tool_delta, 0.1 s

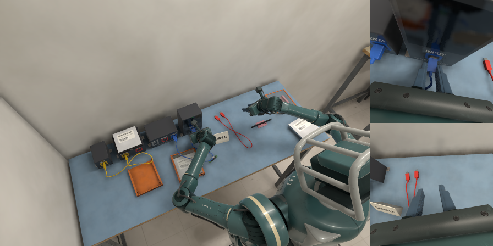R 297 1060 792, -38 77 51, 80 0 60, 33. L 13 1150 696, -28 73 62, 92 0 40, 19. Base. Camera 1196, -3 83 55, 100 4 0

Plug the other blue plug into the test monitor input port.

R500500502500500500500 L510499510500502500481 B500500500
